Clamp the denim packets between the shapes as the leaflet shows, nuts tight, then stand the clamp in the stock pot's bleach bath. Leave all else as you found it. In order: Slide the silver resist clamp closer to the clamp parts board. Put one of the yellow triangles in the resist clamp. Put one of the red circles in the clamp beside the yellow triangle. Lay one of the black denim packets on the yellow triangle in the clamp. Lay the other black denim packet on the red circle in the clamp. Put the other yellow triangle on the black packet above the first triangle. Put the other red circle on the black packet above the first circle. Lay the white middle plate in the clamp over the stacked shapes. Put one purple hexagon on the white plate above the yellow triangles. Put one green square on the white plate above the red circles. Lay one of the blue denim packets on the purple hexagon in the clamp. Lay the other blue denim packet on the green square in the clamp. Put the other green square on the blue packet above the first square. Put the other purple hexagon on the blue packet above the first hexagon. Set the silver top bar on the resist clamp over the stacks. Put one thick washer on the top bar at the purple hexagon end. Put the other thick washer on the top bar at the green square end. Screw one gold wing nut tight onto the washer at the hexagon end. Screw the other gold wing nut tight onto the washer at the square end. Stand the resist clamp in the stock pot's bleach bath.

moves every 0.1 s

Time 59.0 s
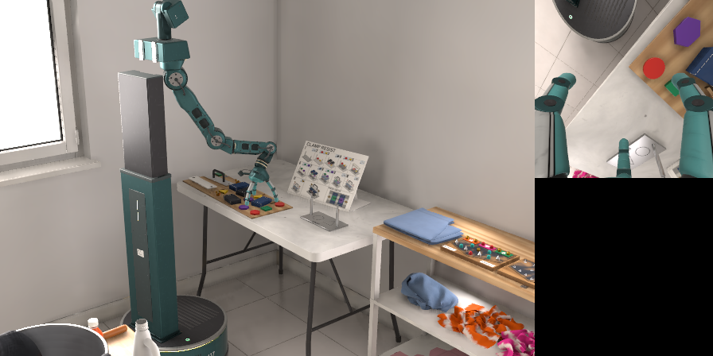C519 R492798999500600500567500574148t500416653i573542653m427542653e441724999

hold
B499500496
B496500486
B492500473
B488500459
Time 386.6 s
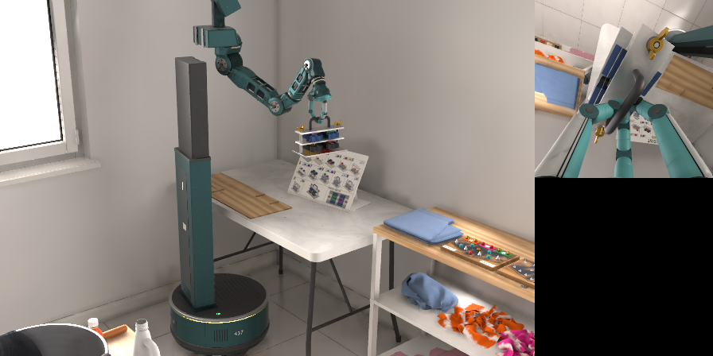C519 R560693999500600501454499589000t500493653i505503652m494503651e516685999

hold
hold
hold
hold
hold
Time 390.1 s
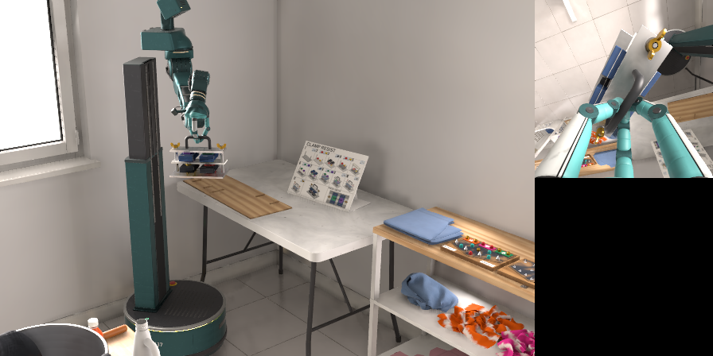C519 R431693922500600501521499598000t500492653i505503652m494503651e423685983

B519499419
B520499416
B520499415
B520498415
B519498417
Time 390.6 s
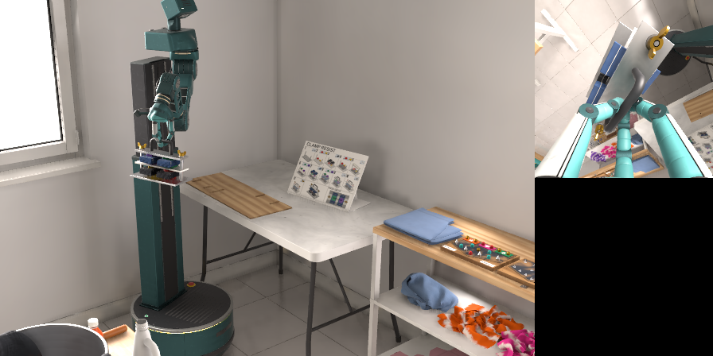C519 R395693910500600501550499587000t500492653i505503652m494503651e408685970

B519498420
B518499425
B517499429
B516499434
B515499439
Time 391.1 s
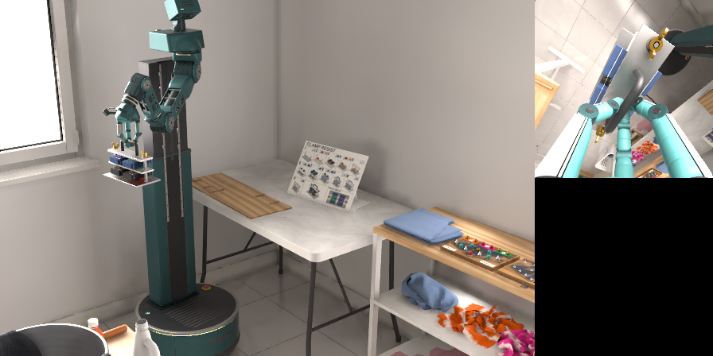C519 R365693908501600501571499570000t500492653i505503652m494503651e391685963

B513499447
R501489504 B511499455
B509499464
R504488505 B507499473
B504499482
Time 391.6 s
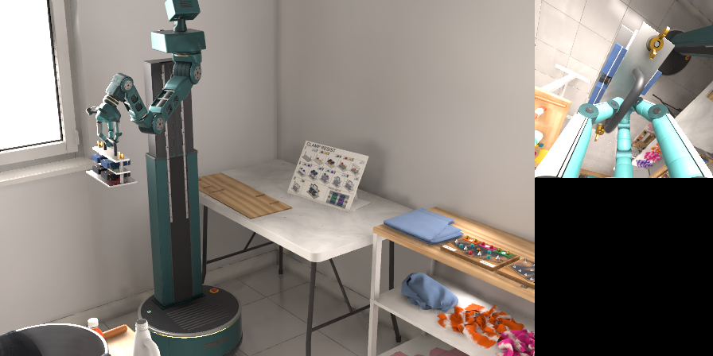C519 R348693911501600501580499559000t500492653i505503652m494503651e381685961

R504488504 B502500490
R503488503 B502500497
B506500499
B512499497
B519499495
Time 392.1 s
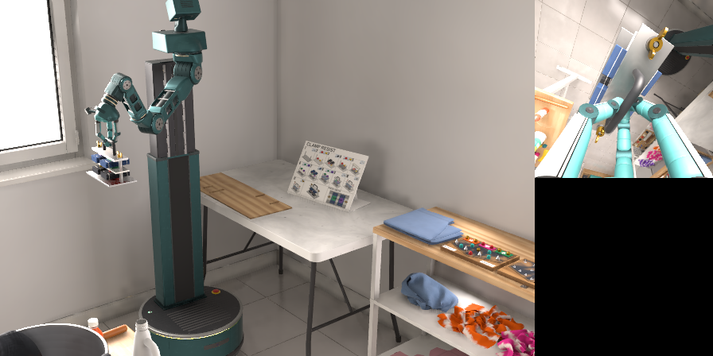C519 R347692909501600500582499558000t500492653i505503652m494503651e381685959

B525499494
B531499494
B537499491
B543499490
B547499488
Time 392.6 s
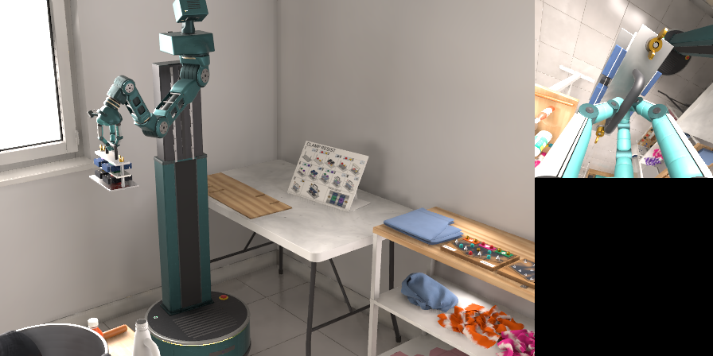C519 R353693895501600500584499555000t500492653i505503652m494503651e388685945

B552499487
B557499485
B561499484
B564499482
B566499482
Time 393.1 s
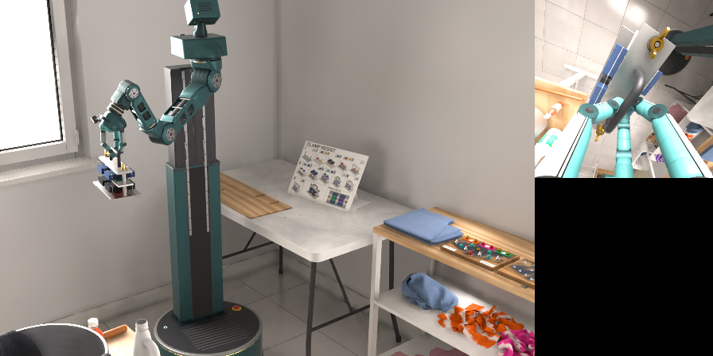C519 R362693871501600501587499549000t500492653i505503652m494503651e399685919

B569499481
R502489503 B571499480
B573498479
B574498478
B573498480
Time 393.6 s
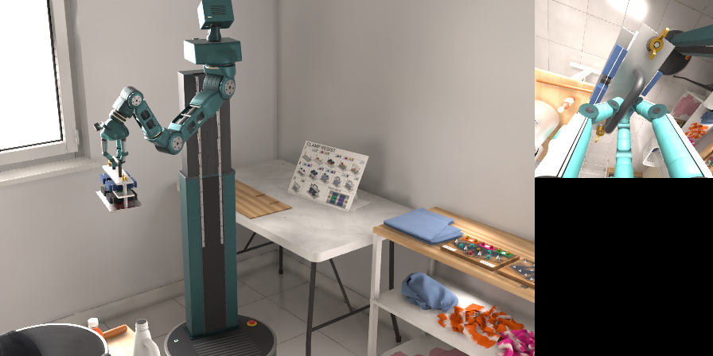C519 R369693842501600500591499542000t500492653i505503652m494503651e410685887

B573499481
B572499481
B571498480
B569498480
B566499483
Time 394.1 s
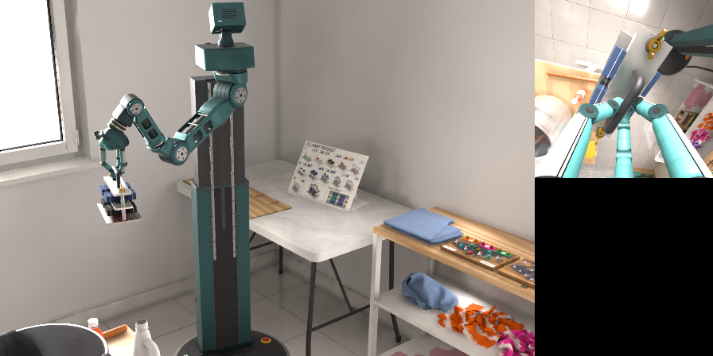C519 R375693812501600500594499535000t500492653i505503652m494503651e419685854

B563499484
B559499483
B555499484
B551499487
B546499488
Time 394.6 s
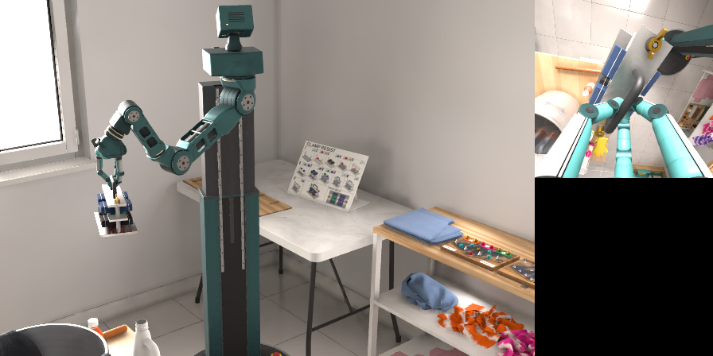C519 R377693789501600500596499530000t500492653i505503652m494503651e424685827

B540499490
B534500492
B529500494
B523500494
B517500495
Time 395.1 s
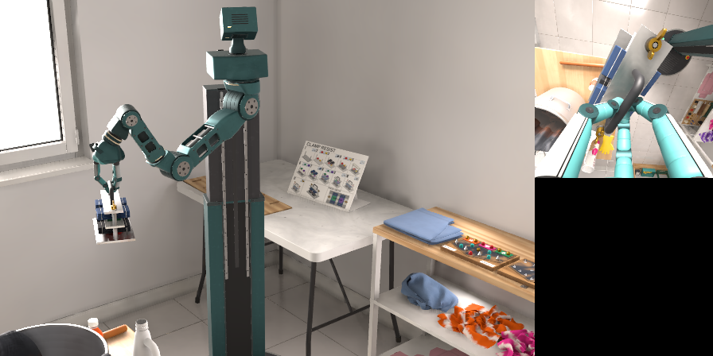C519 R378693776501600500596499527000t500492653i505503652m494503651e426685812

B511500497
hold
B503500497
B508500495
B515500494
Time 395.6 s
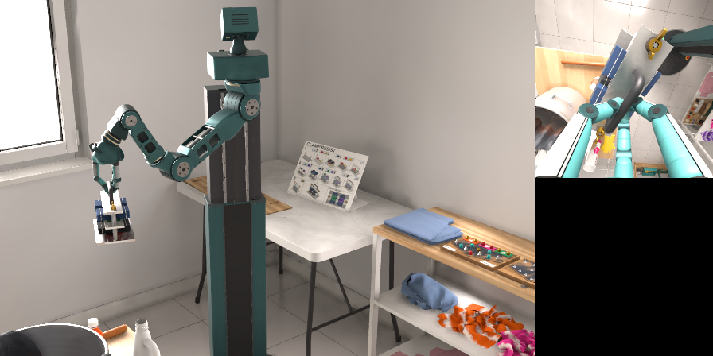C519 R378692774501600500597499526000t500492653i505503652m494503651e427685808

B522500494
R504490496 B528500493
B534500492
B539500491
B545499489
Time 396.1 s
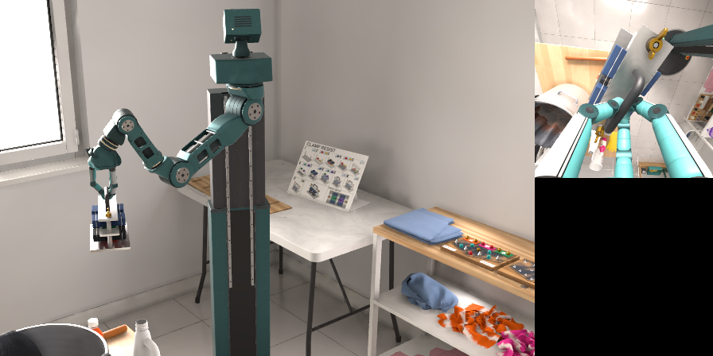C519 R379693759501600500597499523000t500492653i505503652m494503651e428685794

B550499487
B554499486
B557499486
B562499484
B565499483
